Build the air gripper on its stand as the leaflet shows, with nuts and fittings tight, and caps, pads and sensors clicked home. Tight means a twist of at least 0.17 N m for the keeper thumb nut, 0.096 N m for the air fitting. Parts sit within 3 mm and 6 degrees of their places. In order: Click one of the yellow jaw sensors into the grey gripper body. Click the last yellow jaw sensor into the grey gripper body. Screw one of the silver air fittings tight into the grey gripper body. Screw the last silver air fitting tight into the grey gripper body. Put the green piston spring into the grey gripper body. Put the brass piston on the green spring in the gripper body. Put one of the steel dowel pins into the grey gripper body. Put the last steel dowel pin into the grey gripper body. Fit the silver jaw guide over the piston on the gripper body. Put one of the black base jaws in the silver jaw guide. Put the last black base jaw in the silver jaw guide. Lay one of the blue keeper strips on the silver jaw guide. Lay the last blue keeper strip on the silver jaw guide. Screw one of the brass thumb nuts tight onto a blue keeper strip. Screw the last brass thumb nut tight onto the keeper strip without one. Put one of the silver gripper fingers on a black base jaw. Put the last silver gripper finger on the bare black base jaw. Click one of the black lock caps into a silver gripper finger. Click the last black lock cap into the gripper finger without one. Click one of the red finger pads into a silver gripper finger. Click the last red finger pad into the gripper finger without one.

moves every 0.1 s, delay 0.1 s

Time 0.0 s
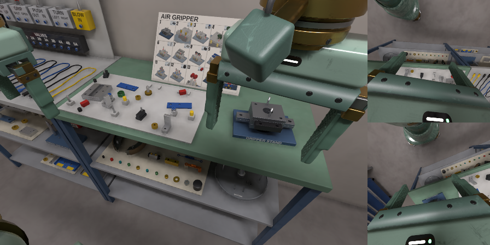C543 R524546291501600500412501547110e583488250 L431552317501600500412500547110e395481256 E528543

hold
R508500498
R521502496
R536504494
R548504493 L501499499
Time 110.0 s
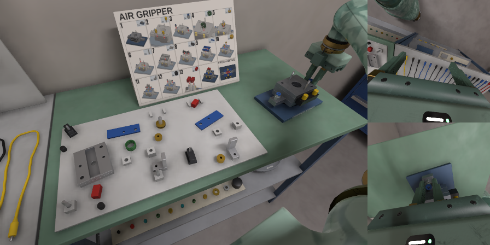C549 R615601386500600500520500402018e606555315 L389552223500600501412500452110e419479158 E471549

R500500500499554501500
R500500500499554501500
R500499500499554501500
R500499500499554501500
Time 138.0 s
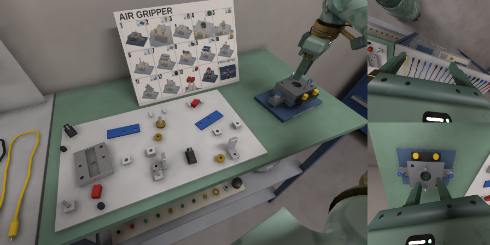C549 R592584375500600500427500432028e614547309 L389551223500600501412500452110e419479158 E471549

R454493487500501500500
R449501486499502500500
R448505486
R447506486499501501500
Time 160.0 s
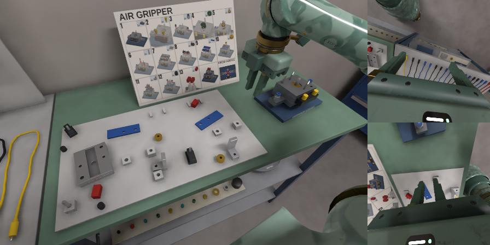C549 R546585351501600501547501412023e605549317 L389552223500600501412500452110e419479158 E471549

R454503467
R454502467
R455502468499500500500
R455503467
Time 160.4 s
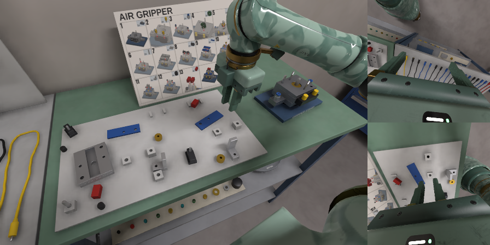C549 R526586337500600501547501412023e592551326 L389552223500600501412500452110e419479158 E471549

R456503467e458506519
R455502467
R455502468
R455502468
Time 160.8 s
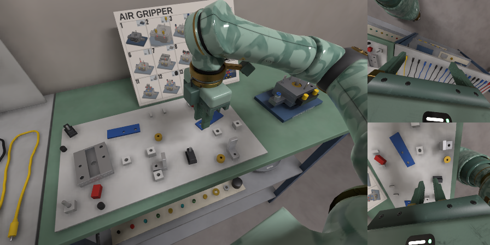C549 R507587323501600501547500412023e573551333 L389551223500600501412500452110e419479158 E471549

R456502468499501501500e448501508
R456502468e447502504
R455503468e445501500
R455503468e445500496
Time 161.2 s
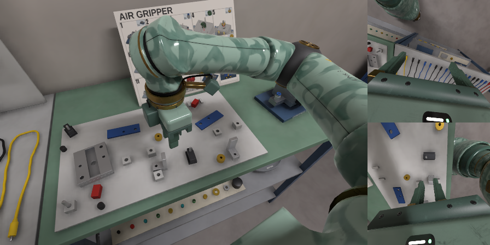C549 R488588310500600500546500411023e550551336 L389551223500600501412500452110e419479158 E471549

R456503469e448501492
R461508472e454506488
R468514476e463513487
R480519485e479519489
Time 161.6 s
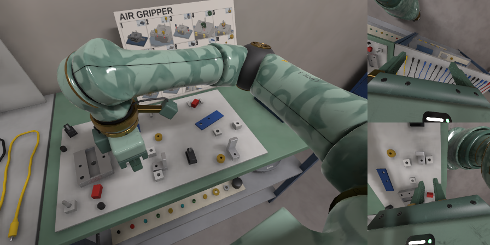C549 R469592296501600500546500411023e530553332 L389552223500600501412500452110e419479159 E471549

R492520495e494520493
R498513500e501514496
R500505500500500500500
hold
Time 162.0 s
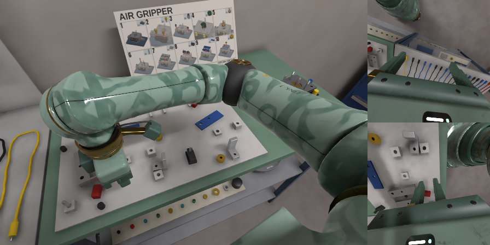C549 R467598295500600500546500411023e528558329 L389552223500600501412500452110e419479158 E471549

hold
B500501501
B503509508
B507523521
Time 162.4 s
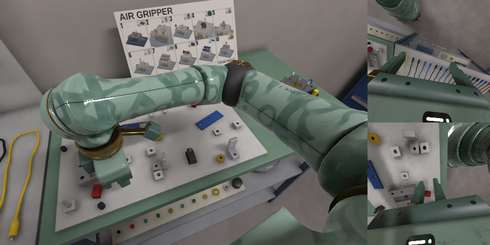C549 R467598295500600500546500411023e526558329 L389552223500600501412500452110e418479158 E471549

B511537533
B512543539
B511539536
B508527526
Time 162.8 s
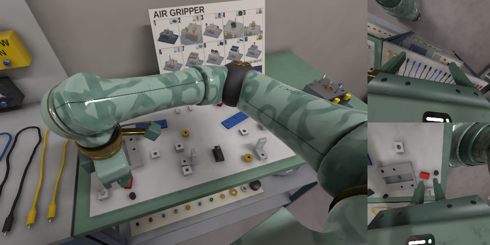C549 R467598295501600500546500411023e526558329 L389552223501600501412501452110e419479157 E471549

B504512512
hold
hold
hold
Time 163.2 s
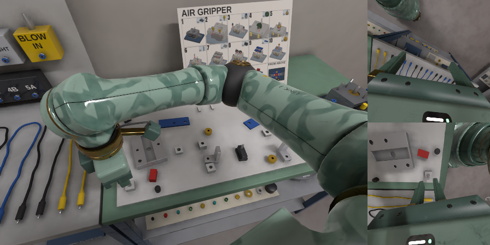C549 R467598295500600500546500411023e528558329 L389552223500600501412500452110e418479158 E471549

hold
hold
hold
R501507500
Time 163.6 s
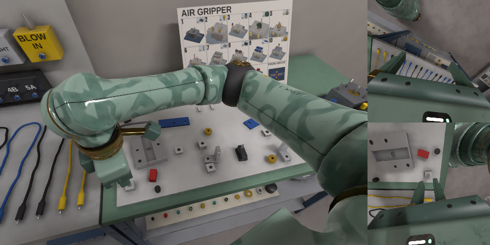C549 R467598295500600500546500411023e528558329 L389552223500600501412500452110e419479158 E471549

R500515500
R500517500
R500515500
R500513500
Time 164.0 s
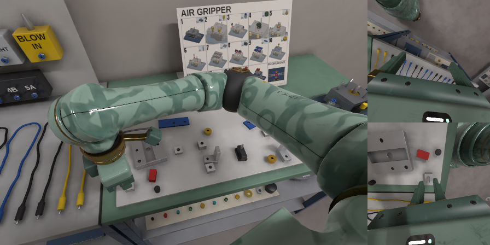C549 R467604295500600500546500411023e529563328 L389552223500600501412500452110e419479158 E471549

R500511500
R501506500
R501502500
hold
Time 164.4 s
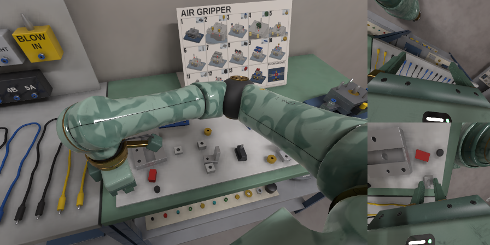C549 R467608295500600500546500411023e530566327 L389552223500600501412500452110e419479158 E471549

R500500499500500500477
hold
hold
R500499500
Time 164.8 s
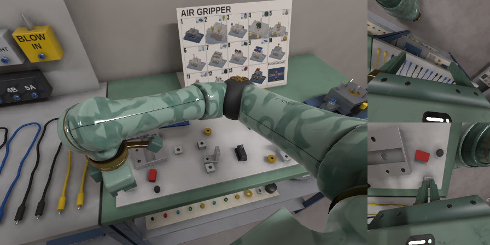C549 R467608295500600500546500411007e530566327 L389552223500600501412500452110e419479158 E471549

R500497500
R500487500e498492502
R502476500e498483506
R511469503e506474511
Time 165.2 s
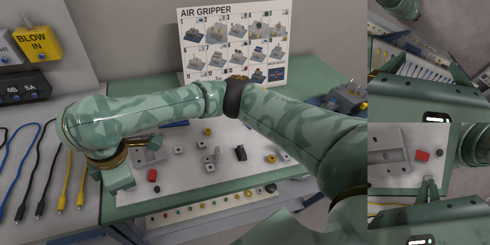C549 R467604295500600500546500411007e529563329 L389552223500600501412500452110e419479158 E471549

R523469508e518472514
R536477513500501500500e534480514
R546487517e547489513
R552494518500501499500e555494509
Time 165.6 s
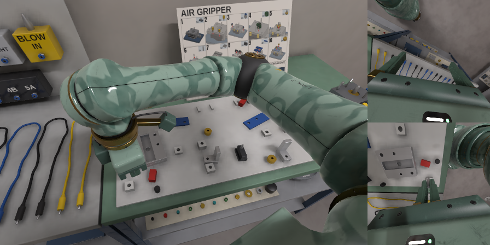C549 R481593300499600501546501411007e543554334 L389552223500600501412501452110e419479158 E471549

R552495519e558495505
R552495519500501499500e560495500
R553495519e562496494
R553495519500501499500e562496488
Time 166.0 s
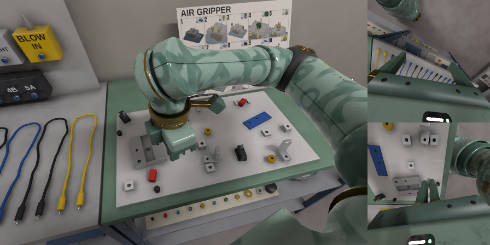C549 R500591307499600500545501410007e568553334 L389552223500600501412501452110e419479158 E471549

R553495519500502499500
R552495519
R552495519
R553495519500501499500
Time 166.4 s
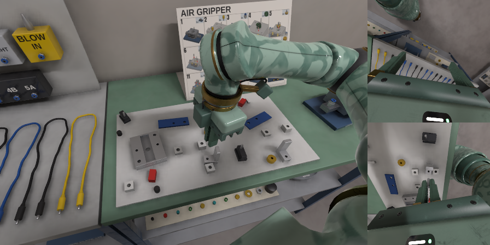C549 R522589315499600500543501410007e595549324 L389552223500600501412501452110e419479158 E471549

R553495519
R553495519500501500500
R553495519500501500500
R552494519
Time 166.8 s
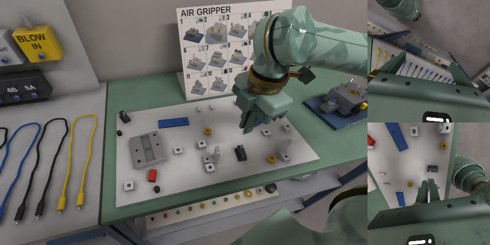C549 R545587323500600500542500409007e617540306 L389552223500600501412501452110e419479158 E471549

R551494519501501499500
R552494519501502500500
R552494519
R552494519
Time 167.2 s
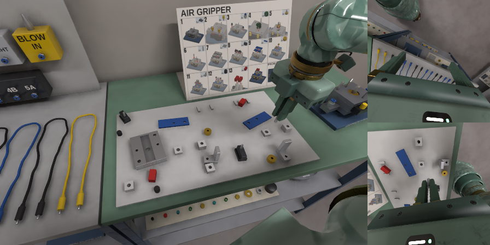C549 R567584332500600500540500408007e626527287 L389552223500600501412501452110e419479158 E471549

R551494519501501499500e507493476
R551494519
R551495519500501499500
R551495519
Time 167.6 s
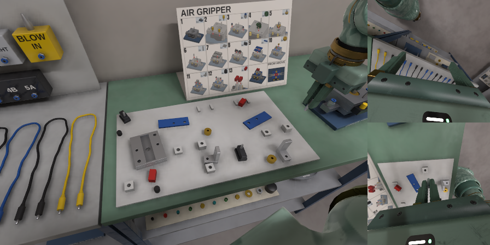C549 R589582340500600500539500408007e629524278 L389552223500600501412501452110e419479158 E471549

R552494519501501499500
R552495519
R551495519501501500500e500507505
R551495519e499508510
